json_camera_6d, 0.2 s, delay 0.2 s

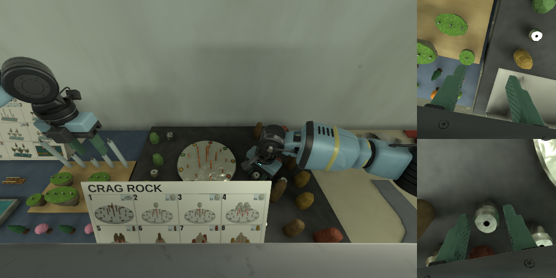R 191 146 597, 0 69 72, -68 -53 50, 43. L -339 33 434, 0 70 72, 100 0 1, 52. Base. Head 0 46. Camera 566, 0 -70 -72
{"right": {"position": [0.191, 0.146, 0.597], "rotation": [-0.729, 0.494, -0.474, -0.684, -0.528, 0.503], "gripper": 0.043}, "left": {"position": [-0.339, 0.033, 0.434], "rotation": [-0.004, -0.718, 0.696, 1.000, 0.000, 0.006], "gripper": 0.052}, "base": [0.000, 0.000, 0.000], "head": [-0.001, 0.801]}

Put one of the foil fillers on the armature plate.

{"right": {"position": [0.191, 0.147, 0.598], "rotation": [-0.728, 0.495, -0.474, -0.685, -0.528, 0.502], "gripper": 0.039}, "left": {"position": [-0.339, 0.033, 0.434], "rotation": [-0.004, -0.718, 0.696, 1.000, 0.000, 0.006], "gripper": 0.052}, "base": [0.000, 0.000, 0.000], "head": [0.000, 0.801]}
